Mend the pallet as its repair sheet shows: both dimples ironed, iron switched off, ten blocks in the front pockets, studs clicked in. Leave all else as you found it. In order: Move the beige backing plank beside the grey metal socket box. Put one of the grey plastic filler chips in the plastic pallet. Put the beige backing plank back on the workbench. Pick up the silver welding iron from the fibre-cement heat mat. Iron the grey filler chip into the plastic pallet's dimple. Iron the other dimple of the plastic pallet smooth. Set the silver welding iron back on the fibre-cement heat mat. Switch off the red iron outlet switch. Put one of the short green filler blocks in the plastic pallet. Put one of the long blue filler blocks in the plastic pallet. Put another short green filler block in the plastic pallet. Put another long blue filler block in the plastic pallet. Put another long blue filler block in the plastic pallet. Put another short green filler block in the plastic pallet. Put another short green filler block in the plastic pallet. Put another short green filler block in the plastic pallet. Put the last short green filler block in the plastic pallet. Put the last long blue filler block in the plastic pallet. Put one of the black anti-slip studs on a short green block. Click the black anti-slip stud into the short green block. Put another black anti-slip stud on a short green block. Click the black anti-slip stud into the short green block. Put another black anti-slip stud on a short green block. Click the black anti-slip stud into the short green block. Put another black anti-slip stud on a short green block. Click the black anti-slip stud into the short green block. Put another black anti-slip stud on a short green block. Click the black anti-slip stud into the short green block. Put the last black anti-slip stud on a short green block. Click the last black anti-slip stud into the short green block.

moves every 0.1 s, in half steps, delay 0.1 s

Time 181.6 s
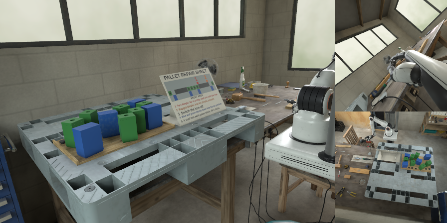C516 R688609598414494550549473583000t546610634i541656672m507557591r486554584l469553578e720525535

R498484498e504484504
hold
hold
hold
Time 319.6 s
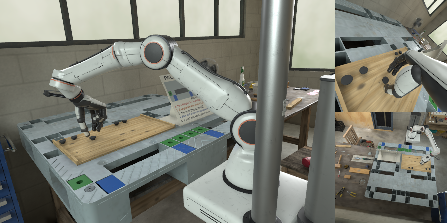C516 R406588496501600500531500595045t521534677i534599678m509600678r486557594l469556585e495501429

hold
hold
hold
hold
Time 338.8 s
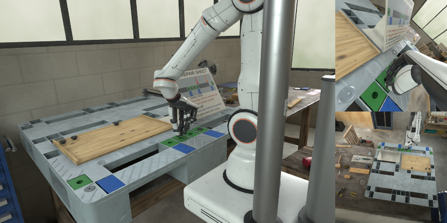C516 R510593493500600500554500584022t522546676i533589678m509588678r485561580l469560572e559468407

hold
R500500500
hold
hold
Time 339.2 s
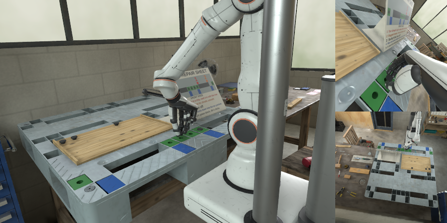C516 R510594493500600500554500584022t522546676i533589678m509588678r485561580l469560572e559468407

hold
R500508500
R500516498
R500516498t501509498m500495498
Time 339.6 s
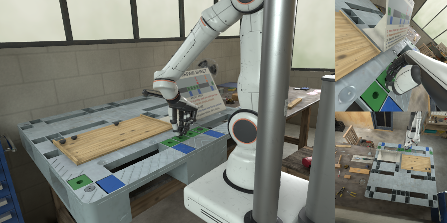C516 R510595493500600500554500584022t522546676i533589678m509588678r485561580l469560572e559468407

R502510498t500507498i500496499m500496498
R502506500t500502500i500499500m500499500
Rt500499500i500501500m500501500
Ri500502500m500502500
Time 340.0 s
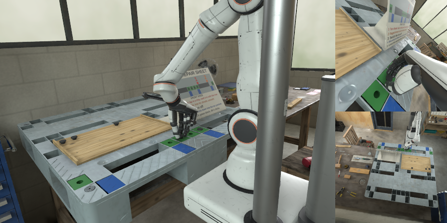C516 R510597492500600500554500584024t521544676i534589678m509589678r485561580l469560572e557468409

R502500500t500499500i500502500m500502500
Rt500498500i500502500m500503500
Rt500497500i499503500m500503500
Rt500497500i500502500
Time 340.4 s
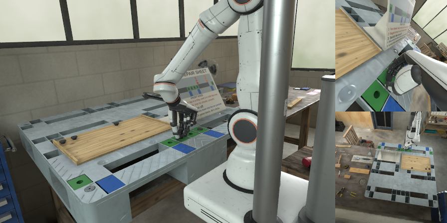C516 R510597492500600500554500584028t521543676i534592678m509592678r485561580l469560572e557468409

Ri500501500r500499502l500499502
R500498498m500501500r501499502
R496490494r501499502l500499502
R492482488r500499503l500500502
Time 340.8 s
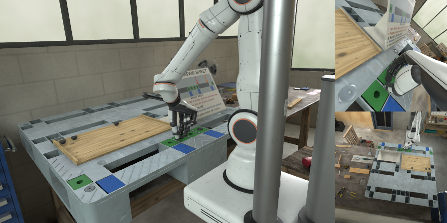C516 R510597492500600500554500584031t521541676i534593678m509594678r486560581l468559574e557468409

R485486480t500499500l500500503
R481496477i500501500r499499503l502498507
R488502484t500499500r500499503
R496506494t500499500l500500504
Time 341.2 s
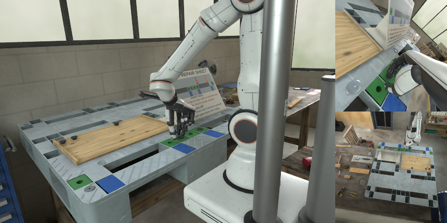C516 R506595488500600501554499584033t521540676i534594678m509594678r486558586l470556580e558468407

R502512500r500500503l500500503
R502518500r500500503
R502522500r500500503
R502526498r500500503l501499501
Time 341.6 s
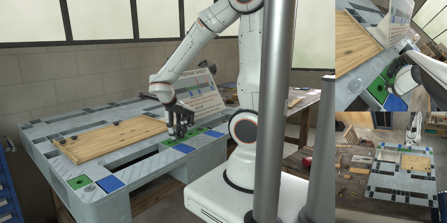C516 R506596488500600501554499584032t521539676i533593677m509593677r486558589l469556583e557468408

R502526498i501502501m500503502r500500503l501499501
Ri501503502
Ri501504502m501504503r500499502
R502526496494500502500i501505502m501505503
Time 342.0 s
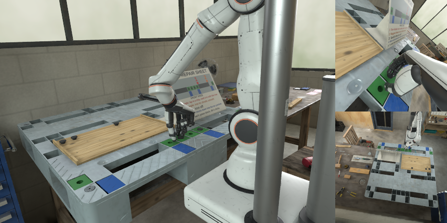C516 R507596489501600503554497584031t521539676i533591677m509591676r486558593l470555584e556468409

Rm501506503
Ri501506502
R502524498t500497500i501509502m501509503
R498510498t500495500i501513502m501513503
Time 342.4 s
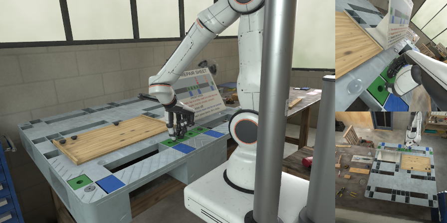C516 R506596488501600503554497584032t521539676i533592677m509592677r486557593l470555584e556468409

R494488498494498502500i501514503m501514504
R484460500496496502500i501512502m500512503
R470432503496492502500i500501500m500503500
R442440502498486502500i500495498m499495498
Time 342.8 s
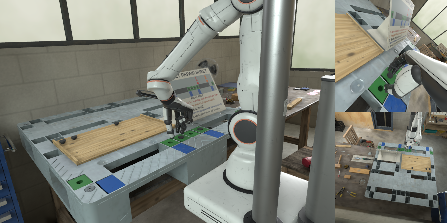C516 R504591488500600501553499585051t521535676i534606680m509606680r486557593l470555584e558468407

R416468501498480500500i499494499m500493498
R398490501498478500500
R394498503500476500500i500498500
R396500503500476502500
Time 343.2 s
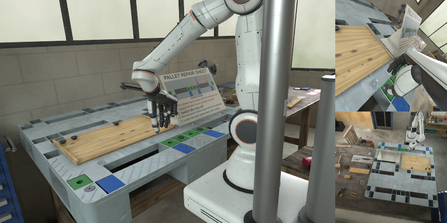C516 R485584488501600500540500592045t521534676i533600678m509600678r486557593l470555584e555468409

R396500503500476502500
R396498503500476502500
R396498501500476504500
R396500501500474504500
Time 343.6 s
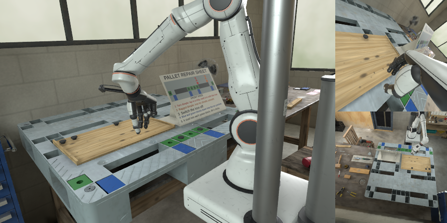C516 R462584489502600500523499597044t521534676i534599678m509600678r486557593l470555584e542471415

R396500503500476504500
R396498503500476504500
R396498503500476504500
R396498501500476504500
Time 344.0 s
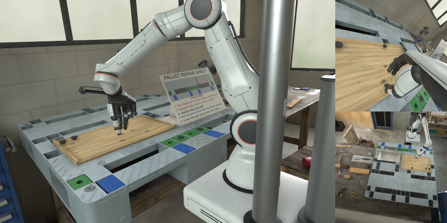C516 R437584490501600500503500600044t521534676i534599678m509600678r486557593l470555584e526476420

R396498501500476504500
R394498503500474504500
R396498503500474502500
R396498503500476504500
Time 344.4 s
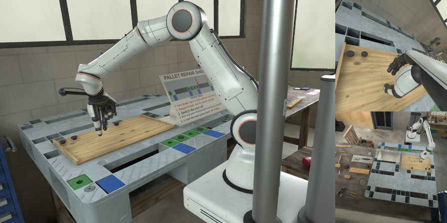C516 R416585490502600499487501599044t521534676i534599678m509600678r486557593l470555584e517482423

R396496501502476504500
R398496503502476504500
R398498503500476504500
R398504503500476504500
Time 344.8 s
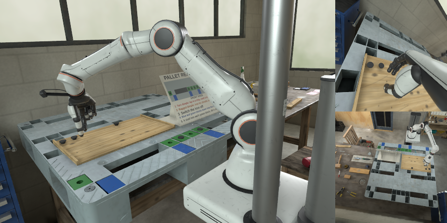C516 R394584491502600500470501595044t521534676i534599678m509599678r486557593l470555584e503492426

R404508501500478506500
R426512500500482506500
R454514501502488504500
R476510503502494504500
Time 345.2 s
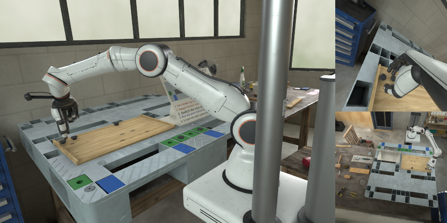C516 R375587491502600500456501590044t521534676i534599678m509599678r486557593l470555584e491507430

R488504500
R496500502
hold
hold
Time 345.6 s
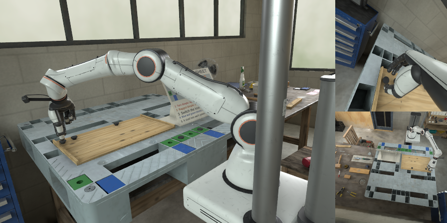C516 R372588491501600500455500589044t521534676i534599678m509599678r486557593l470555584e489511430

hold
hold
hold
R504496500
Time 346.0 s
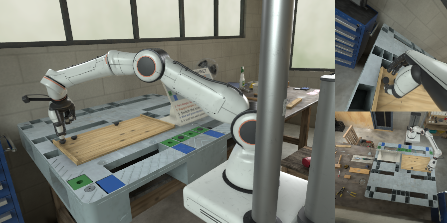C516 R372589491500600500455500589044t521534676i534599678m509599678r486557593l470555584e489511430

hold
hold
hold
R506508500
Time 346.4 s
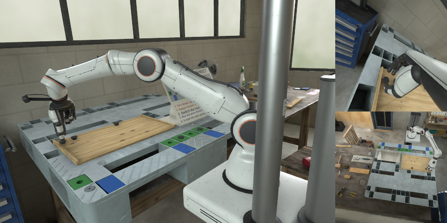C516 R372588491500600500455500589044t521534676i534599678m509599678r486557593l470555584e489511430

R506520502
R506526502
R504522500t500501501i500496500m500497500
R504514500t500507501i500491500m500491500
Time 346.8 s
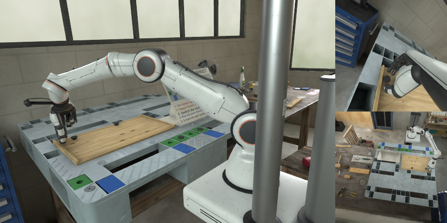C516 R373593491501600500455500589044t521534676i534599678m509599678r486557593l470555584e489511430

R502508500t501511500i500487500m500488500
Rt500513500i500492500m500488500
Rt500505500i500494500m500494500
Rt500501499i499497499m499500499
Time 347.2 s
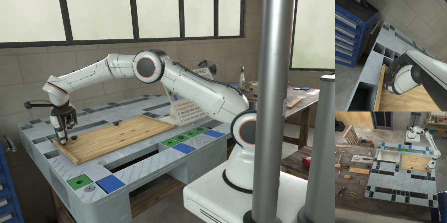C516 R373594491500600500455500589023t521543678i534589679m509587679r486557593l470555584e488511431

R504500500t501505497i499495498m499499498r500500498l500500498
R504496498t501508497i499495498m500498498r500500496l501501496
R508478494500498500500r500500496
R512458488t501509498i499494498m500497499r500500496l501501496
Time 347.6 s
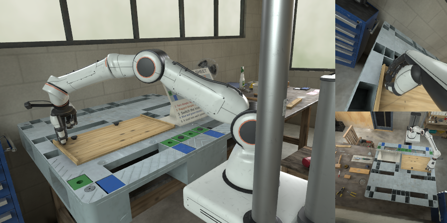C516 R373594491501600500455500589022t521543676i534588678m509586677r486557590l470556581e489511431

R525446465500496502500i499493498r500500496l501501497
R538452443500494500500r500501496l501501497
R550468422500492500500r500501496l500501497
R557488410500492500500t502510498m500497499r500501496l500501497
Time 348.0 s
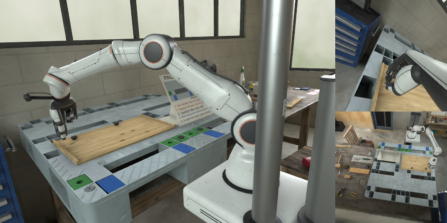C516 R378585482499600501451499587022t521544676i534587678m509586677r486558586l470557577e495501426

R561498406498492498500t502509498r499501496l500501497
R559498408498492498500t502510498r499501497l500501497
R559498408498492498500t502511497i498493498m500496499r499502497
R561498406498490498500t502512497
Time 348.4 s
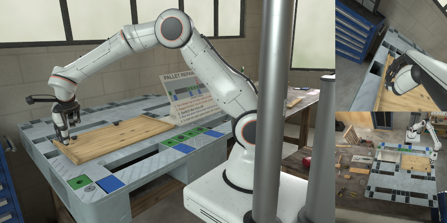C516 R391584462499600501446499584021t521544676i534587678m509585677r486559581l469559573e508487417

R561498406498490498500i498492498r500502499l500500499
R559498408500492496500r500502499
R559498408498492496500
R559498408498492498500
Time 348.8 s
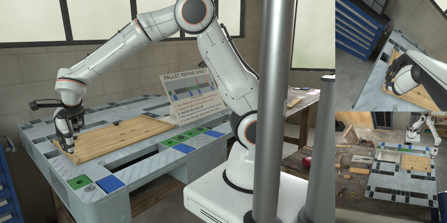C516 R405584440499600501440499580021t521544676i534587678m509585677r486561579l469559572e523476408

R561498406498490498500
R557502408498490498500
R551520416498492498500
R544536431498494496500
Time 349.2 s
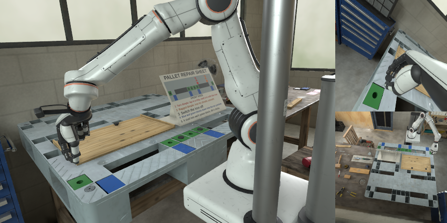C516 R417586420498600501435498576021t521544676i534587678m509585677r486561579l469559572e534472404

R533540451498496496500
R519532471498496498500
R510522486
R506510492t501507498i499494498m500498499
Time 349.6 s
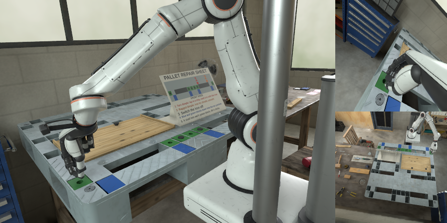C516 R422593413500600501433499574021t521544676i534587678m509585677r486561579l469559572e534472402

hold
hold
hold
hold
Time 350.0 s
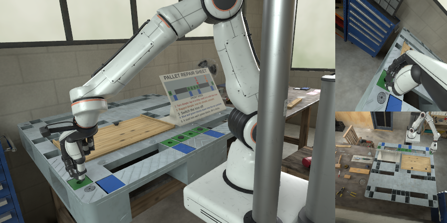C516 R422593412500600500433500574022t521543676i534587678m509585677r486561579l469559572e534472402

hold
hold
R502500500
hold
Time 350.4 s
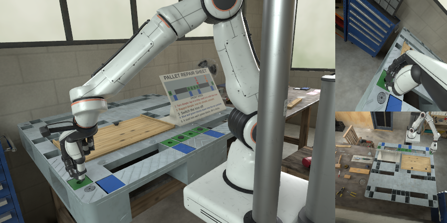C516 R422593412500600500433500574022t521543676i534587678m509585677r486561579l469559572e534472402

R502500502
hold
hold
R502498500
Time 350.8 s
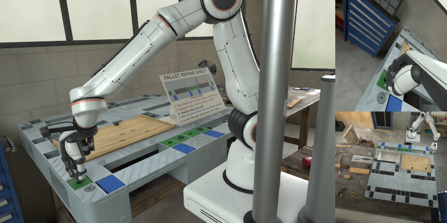C516 R422594412500600500433500574022t521543676i534587678m509585677r486561579l469559572e534472402

R502500500
R502506502
R504514504
R504514504
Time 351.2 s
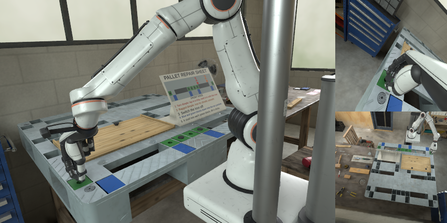C516 R422595413500600500433500574022t521543676i534587678m509585677r486561579l469559572e533472402

R502510502t501506499i499496499
R502504502t500502500i500499500m500499500
R502502502t500499500i500501500m500501500
Rt500499500i500501500m500502500
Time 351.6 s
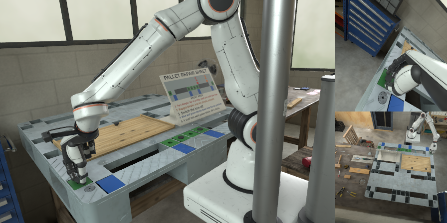C516 R422597413500600500433500574023t521542677i534588678m509585677r486561579l469559572e532473402

Rt500498500i500502500m500502500
Rt500497500i500502500m500503500
Rt500496500i500504500m500504500
Rt500496500m500503500
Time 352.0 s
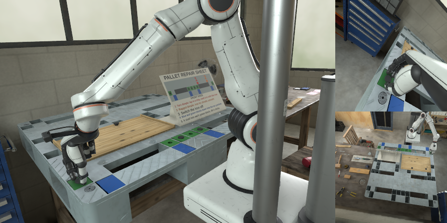C516 R422597413500600500433500574028t521540676i534590678m509588677r486561579l469559572e532473402

Rt500496500
R504498498
R506490492
R510482486t501501500
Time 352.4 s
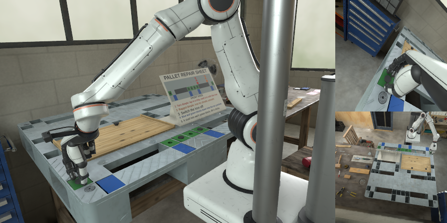C516 R422597413500600500433500574034t521536676i534593678m509590677r486561579l469559572e532473402

R515484478t500502500i500502500m500502500r500498503l501498503
R519494473t500503500m500503500r500499505l500498505
R513502482r500496506l501496506
R506506494m500502501r500498508l501499507
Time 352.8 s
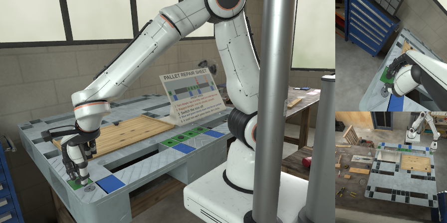C516 R425595407500600501433499574034t521538676i534594678m509593677r486559584l469556577e535472401

R502512500r500500506
R502516502r500501505l500501504
R502522502r500500503
R504526500l501500502
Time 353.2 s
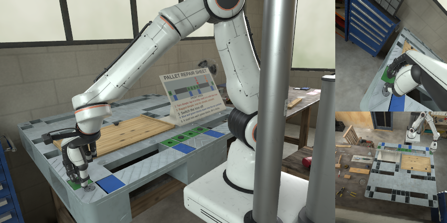C516 R425596408499600501433499574033t521539676i534593678m509593677r486558591l469556582e535472401

R504526500r500499502l501499501
Rm500503501
Rm500504502
Ri501503501m500505502
